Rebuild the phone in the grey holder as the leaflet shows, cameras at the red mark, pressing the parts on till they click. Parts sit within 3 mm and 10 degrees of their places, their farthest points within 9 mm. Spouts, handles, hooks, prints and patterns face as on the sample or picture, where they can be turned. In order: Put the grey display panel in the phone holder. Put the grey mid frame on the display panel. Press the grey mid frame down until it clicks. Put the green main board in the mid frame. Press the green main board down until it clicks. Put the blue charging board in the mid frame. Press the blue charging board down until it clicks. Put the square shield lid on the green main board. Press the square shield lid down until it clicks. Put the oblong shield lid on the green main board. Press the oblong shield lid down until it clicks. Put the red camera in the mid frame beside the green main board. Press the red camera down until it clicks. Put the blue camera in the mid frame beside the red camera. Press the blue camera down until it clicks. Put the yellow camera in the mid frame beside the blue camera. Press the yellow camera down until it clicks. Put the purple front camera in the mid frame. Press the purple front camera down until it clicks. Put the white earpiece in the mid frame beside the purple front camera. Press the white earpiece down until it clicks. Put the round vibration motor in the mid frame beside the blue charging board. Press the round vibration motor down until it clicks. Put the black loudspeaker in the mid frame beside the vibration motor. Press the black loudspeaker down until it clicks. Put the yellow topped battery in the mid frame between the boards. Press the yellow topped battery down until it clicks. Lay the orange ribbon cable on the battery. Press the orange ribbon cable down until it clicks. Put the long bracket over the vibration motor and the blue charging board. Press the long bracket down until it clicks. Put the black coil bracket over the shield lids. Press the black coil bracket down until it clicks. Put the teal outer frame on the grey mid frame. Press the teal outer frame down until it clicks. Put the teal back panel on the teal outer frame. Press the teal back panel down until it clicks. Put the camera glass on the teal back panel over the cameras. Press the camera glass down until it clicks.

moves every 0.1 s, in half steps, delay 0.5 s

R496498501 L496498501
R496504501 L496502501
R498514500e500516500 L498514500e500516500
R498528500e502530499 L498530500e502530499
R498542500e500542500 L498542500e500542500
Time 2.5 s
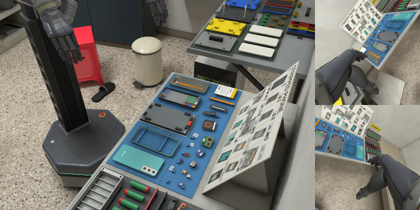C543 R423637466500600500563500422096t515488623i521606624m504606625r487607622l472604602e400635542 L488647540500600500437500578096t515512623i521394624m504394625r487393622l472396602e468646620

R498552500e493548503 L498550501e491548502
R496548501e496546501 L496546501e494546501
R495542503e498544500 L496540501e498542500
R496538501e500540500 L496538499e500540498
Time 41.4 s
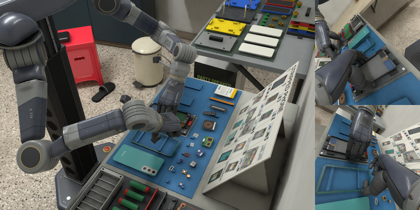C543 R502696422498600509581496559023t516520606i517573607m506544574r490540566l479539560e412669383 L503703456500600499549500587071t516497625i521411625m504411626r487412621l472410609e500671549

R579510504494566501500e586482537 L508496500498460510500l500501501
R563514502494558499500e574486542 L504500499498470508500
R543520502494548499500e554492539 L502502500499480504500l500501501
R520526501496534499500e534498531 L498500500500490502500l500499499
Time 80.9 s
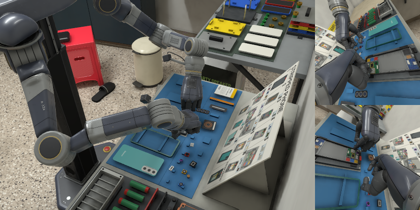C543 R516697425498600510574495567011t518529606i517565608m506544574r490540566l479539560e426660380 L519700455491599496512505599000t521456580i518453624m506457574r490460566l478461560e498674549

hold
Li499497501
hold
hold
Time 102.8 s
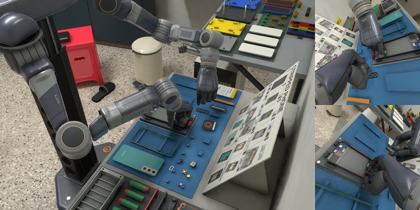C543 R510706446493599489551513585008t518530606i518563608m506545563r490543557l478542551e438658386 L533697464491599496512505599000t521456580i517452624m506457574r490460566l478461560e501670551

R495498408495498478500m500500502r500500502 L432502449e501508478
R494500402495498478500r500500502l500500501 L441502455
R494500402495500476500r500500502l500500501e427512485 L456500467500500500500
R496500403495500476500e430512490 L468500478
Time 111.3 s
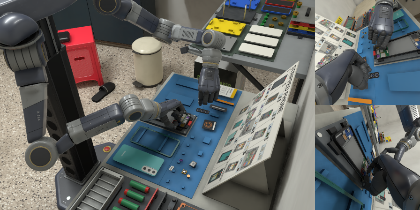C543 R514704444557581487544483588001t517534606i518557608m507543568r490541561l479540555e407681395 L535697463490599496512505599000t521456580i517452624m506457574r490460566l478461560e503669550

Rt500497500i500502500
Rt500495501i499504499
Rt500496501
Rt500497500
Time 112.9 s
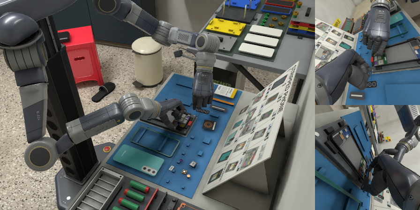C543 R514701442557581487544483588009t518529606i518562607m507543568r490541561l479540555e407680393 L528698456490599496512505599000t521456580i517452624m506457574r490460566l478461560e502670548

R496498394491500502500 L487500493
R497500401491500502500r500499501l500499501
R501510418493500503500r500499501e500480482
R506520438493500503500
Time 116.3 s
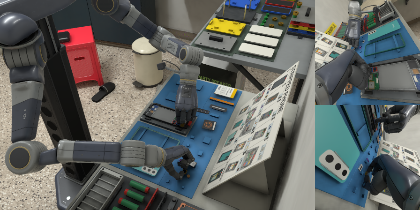C543 R516709393553581475546497589002t517534606i518559608m507543574r490540566l479539559e403670382 L513702445490599494512507599000t521456580i517453624m506457574r490460566l478461560e499674543

R500500500i501495498m500500497r500500497l500501498 L499516504i499496501
R500492500 L499506504i499495501
R500480502t501504498m500500497r499500497l500500498 L503494507e509490504
R498462508t501503499i501497499r499501498l500501498 L518480519i499495501
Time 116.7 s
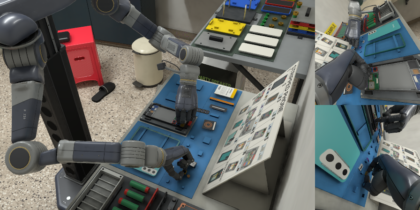C543 R516709393553581475546497589002t517534606i518559608m507543570r491540562l479539556e403670382 L513702445490599495512507599000t521456580i517453624m506457574r490460566l478461560e499674543

R498450518t501502499i500499500m500501499r499502499 L535472533
R497460547m500501501r500502501l500500501e507484489 L554478550i500498501
R499478576t500503499i500498499m500500502r500501502e511494496 L566490561
R499490594500498500500e515506506 L566496559i500499500
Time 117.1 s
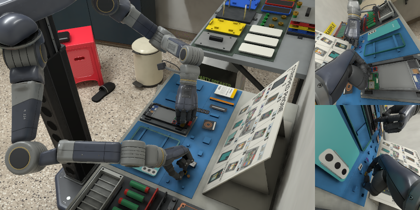C543 R516708392553581475546498589001t517534606i519558608m507543567r491540559l479541554e403669381 L514702445490599496512505599000t521456580i517453624m506457574r490460566l478461560e499674542

R499496600e522514513 L557498548
R497500600e525516516 L539498534
R497500600 L524498522i500501500
R498500598500498498500 L508500510i500502499
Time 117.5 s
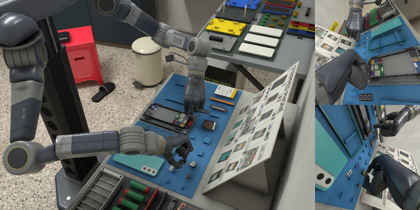C543 R516700399553581475546498589002t518534606i518558608m507544566r490542558l478541553e404667379 L523697453491599496512505599000t521456580i517452625m506457574r490460566l478461560e502671546

R497500592 L501500504i500501500
R498504578
R501508558
R503514531
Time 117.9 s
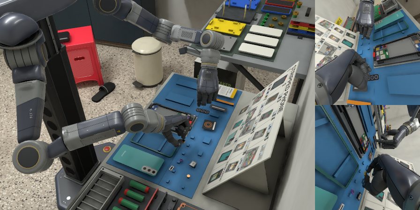C543 R516700421553581475545498589001t517535606i518558608m507544567r490542559l478541554e408669381 L534697462490599496512505599000t521456580i517452624m506457574r490460566l478461560e503669550

R506518512
hold
R500504498
hold
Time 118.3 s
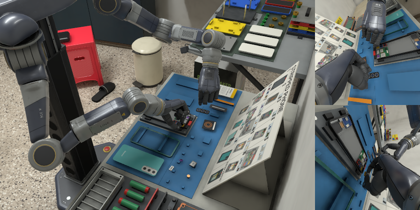C543 R516700439554581476544497590001t517535606i518558608m507544567r490542559l478541554e414674387 L535697463490599496512505599000t521456580i517452624m506457574r490460566l478461560e503669551

hold
R496498501502500500500
R498498501506502499500
R498500501511504498500
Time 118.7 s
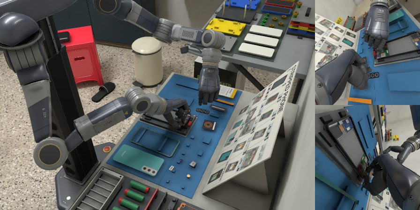C543 R518703442554581476544497590001t517535606i518558608m507544567r490542559l478541554e416675390 L535697463490599496512505599000t521456580i517453624m506457574r490460566l478461560e503669551

R498500500513506497500
R498502501509504496500
R496504501507502497500
R498504501
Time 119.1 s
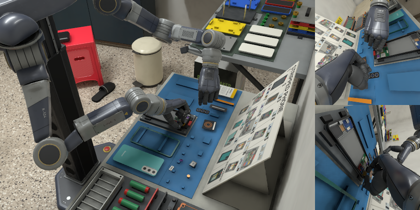C543 R518703442554581477544496590001t517535606i518558608m507544567r490542560l478541554e416675390 L535697463490599496512505599000t521456580i517453624m506457574r490460566l478461560e503669551

hold
hold
hold
Rt500501499i500499499
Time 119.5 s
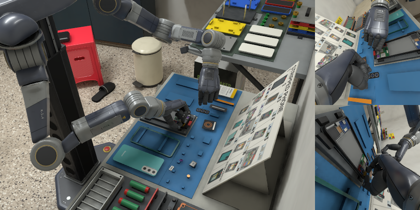C543 R518704442555582481547489587001t517535606i518558608m507544567r490542560l478541554e413678391 L535697463490599496512505599000t521456580i517453624m506457574r490460566l478461560e503669551

Rt500499500i500499500
Rt500498500i500502500
Rt500497500i500503500
Rt500497500i499505500m500500502r500500501l500500501
hold
Rm500500501
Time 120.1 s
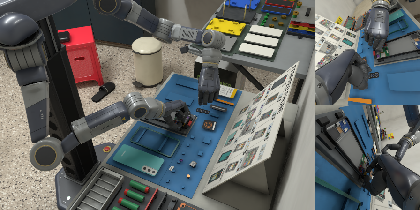C543 R518704442555582482547487587001t517535606i518558608m507544567r490542560l478541554e412678392 L535697463490599496512505599000t521456580i517453624m506457574r490460566l478461560e503669551

Ri500501500
hold
hold
R498494500501502502500 L495498495
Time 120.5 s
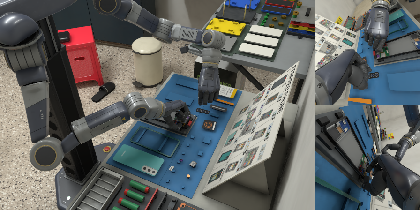C543 R518704442555582482547487587005t517532606i518561608m507544567r490542560l478541554e412678391 L535697463490599496512505599000t521456580i517453624m506457574r490460566l478461560e503669551

R499486498503502505500 L488500489
R496480489507504512500m500500502r500500502l500500501 L481500477
R494478474512508519500m500500504r500498503l500500502 L469500464
R490482455516512528500m500500504r500498503 L458502453
R488486438522516536500m499500503r500499503l500500502 L450502443e504502474
R486488429525518541500m499500502 L450502441e507500471
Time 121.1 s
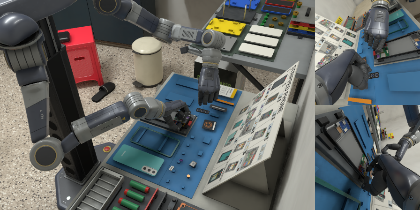C543 R518704442554582482548487587007t517531606i518563608m507544568r490542560l478541555e413678391 L535697463490599496512505599000t521456580i517453624m506457574r490460566l478461560e503669550

R487488425527518541500r500500502 L455500448e505500470
R487488433524516538500m500500501l501498502 L464502461e504502476
R488490444519514531500r500500501 L475500474
R491492459515510524500 L485498486
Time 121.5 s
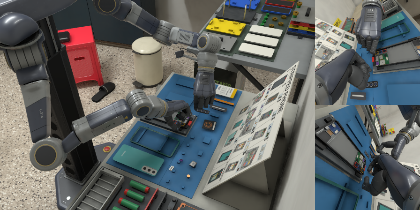C543 R516700436541590487554488583007t517531606i518563608m507543572r490540563l478541556e415674388 L529698456490599496512505599000t521456580i517453624m506457574r490460566l478461560e503670547

R494494474510508517500
R495496486504504509500e508486494
R497498495501502504500e503490495 L500500502
hold
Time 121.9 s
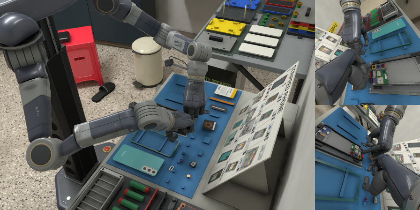C543 R512698421511599502568491573007t517531606i518563608m506543574r490540566l478540558e418667382 L520698444490599496512505599000t521456580i517453624m506457574r490460566l478461560e504670541

hold
hold
L497504503
L494510507
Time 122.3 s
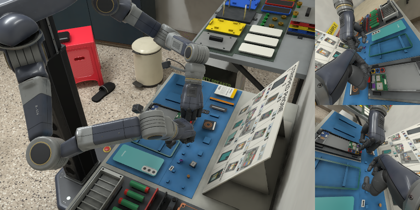C543 R511697415498599510573494568007t517531606i518563608m506543574r490540566l479539559e420664380 L518698442491599496512505599000t521456580i517453624m506457574r490460566l478461560e504670540

L494516507
L496518507
L497518505
L499520506i500499500
hold
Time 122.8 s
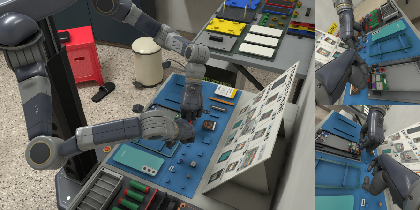C543 R511697415498599510574495568007t517531606i518563608m506543574r490540566l479539559e420663380 L518699442490599496512505599000t521456580i517453624m506457574r490460566l478461560e504670540

hold
Li500499500
hold
hold
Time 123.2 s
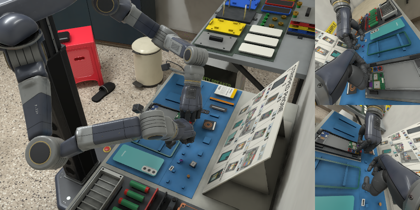C543 R510697415498599510573495568007t517531606i518563608m506543574r490540566l479539559e420663380 L517701443491599495512506599000t521456580i517453624m506457574r490460566l478461560e502672541

R493498494 L499506506502496499500
R485498486 L497496503502490499500
R475498476 L495484486502480500500
R465496463 L490474465500470500500
R452494450 L484480439500464500500i500499500
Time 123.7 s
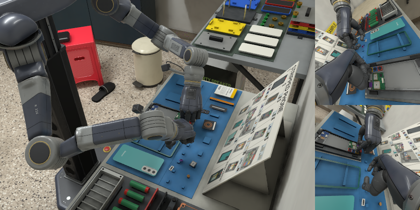C543 R510697415498599510573495568007t517531606i518563608m506543574r490540566l479539559e420663380 L517702443490599495512506599000t521456580i518454624m506457574r490460566l478461560e502672541

R444496440e451500491 L480492417500460500500e514488442
R441496437e448498492 L481498407500456498500t500499500i499497501
R442496439e452498495 L481500405500456498500
R451498447e462498497 L482502410498456500500i499496501
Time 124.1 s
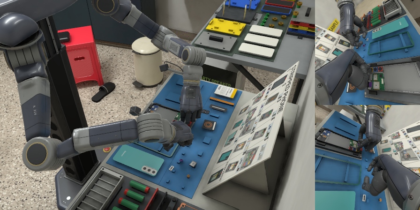C543 R508697412498599510574495568007t517531606i518563608m506543574r490540566l479539559e417664379 L517701442491599495503505600000t521457580i518455624m506457574r490460566l478461560e501673541

R460498460e472498498 L482508418498456500500i500498501
R471498473 L488524446499462498500
R483498484 L493538476499470498500
R493496494 L497536495498480500500
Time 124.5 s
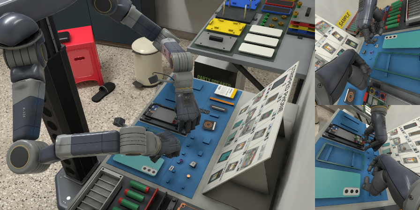C543 R497696399498599510574495568007t517531606i518563608m506543574r490540566l479539559e406665378 L514698426493600493474504597000t521457580i518455623m506457574r490460566l478461560e504670529

L500522500500490500500
R500498502 L504512501
L509502498
L513500497
